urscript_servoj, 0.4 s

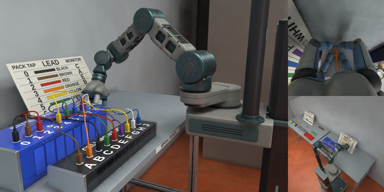R joints -64 76 44 91 -47 46 -118, 537 259 36, -7 53 -85, -77 51 38, 33, tips 0 -26 157, 26 0 157, 0 26 157, -26 0 157. Torso joints 592. Base. Camera -119 1043 360, 45 -87 -23, -89 -46 -1
servoj([-1.1230, 1.3208, 0.7726, 1.5807, -0.8167, 0.8013, -2.0656])
rq_move(203)
set_thumb([0.000, -0.026, 0.157])
set_index([0.026, 0.000, 0.157])
set_middle([0.000, 0.026, 0.157])
set_ring([-0.026, 0.000, 0.157])
set_torso([0.592])
set_base([0.000, 0.000, 0.0000])

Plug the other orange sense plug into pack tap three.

servoj([-1.0116, 1.1739, 0.8450, 1.4470, -0.9064, 0.9377, -2.1249])
rq_move(191)
set_thumb([0.000, -0.028, 0.157])
set_index([0.028, 0.000, 0.157])
set_middle([0.000, 0.030, 0.157])
set_ring([-0.029, 0.000, 0.157])
set_base([0.000, 0.000, 0.0001])
